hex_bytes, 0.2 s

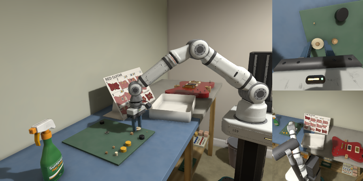R -19 472 947, 0 100 0, -59 0 -81, 39. Base. Camera 501, -1 26 96, 100 5 0

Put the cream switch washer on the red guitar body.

8057FD7C2800800800AB5800800800
